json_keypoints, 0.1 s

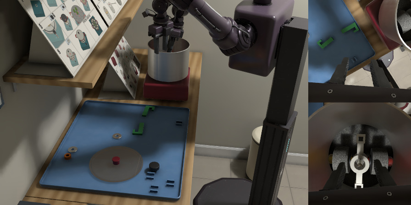R 491 -14 244, 20 14 -97, 53 -85 -1, 54. L 421 184 333, 1 -2 -100, -24 -97 2, 41. Base. Camera -370 1515 1008, 45 -72 -52, -85 -53 1
{"right": {"points": [466.8, -30.6, 360.6, 471.0, 17.3, 244.5, 510.5, -45.4, 243.7]}, "left": {"points": [419.4, 187.4, 452.8, 413.5, 155.0, 333.5, 427.9, 214.0, 332.2]}, "base": [0.0, 0.0, 0.000]}

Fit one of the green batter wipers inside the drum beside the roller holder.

{"right": {"points": [467.1, -29.5, 397.9, 471.3, 18.6, 282.0, 510.7, -44.1, 281.1]}, "left": {"points": [417.3, 204.4, 430.0, 412.3, 172.5, 311.1, 429.3, 225.6, 309.2]}, "base": [-0.1, 0.1, 0.000]}
